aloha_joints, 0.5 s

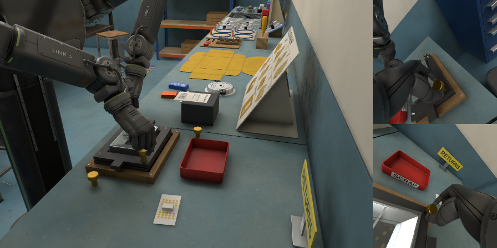R joints 107 34 -127 111 51 -57 98, 541 -125 78, 0 0 -100, 100 -5 0, 11, tips 14 23 104, 13 55 105, 5 36 56, -8 34 51, -18 33 46. L joints 124 17 -146 125 15 -6 92, 382 12 78, 0 0 -100, -23 97 0, 11, tips 12 -22 104, 13 -54 105, 6 -37 56, -8 -33 51, -18 -33 46. Torso joints 661. Base. Camera 929 -600 473, -43 77 -47, 87 49 -1
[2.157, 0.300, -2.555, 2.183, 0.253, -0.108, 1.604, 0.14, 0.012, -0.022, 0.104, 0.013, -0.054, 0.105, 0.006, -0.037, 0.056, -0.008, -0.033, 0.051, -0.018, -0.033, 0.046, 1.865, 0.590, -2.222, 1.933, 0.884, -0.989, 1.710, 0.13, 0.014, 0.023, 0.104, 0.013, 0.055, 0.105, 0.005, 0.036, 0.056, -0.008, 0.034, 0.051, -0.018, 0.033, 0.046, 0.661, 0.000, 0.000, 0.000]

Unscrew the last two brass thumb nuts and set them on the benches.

[2.096, 0.360, -2.453, 2.284, 0.491, -0.455, 1.600, 0.00, 0.016, -0.039, 0.100, 0.015, -0.041, 0.101, 0.006, -0.038, 0.052, -0.008, -0.034, 0.048, -0.018, -0.034, 0.043, 1.843, 0.690, -2.195, 1.923, 0.906, -0.776, 1.322, 0.00, 0.012, 0.035, 0.101, 0.015, 0.041, 0.101, 0.006, 0.037, 0.053, -0.008, 0.035, 0.048, -0.018, 0.034, 0.044, 0.661, 0.000, 0.000, 0.000]
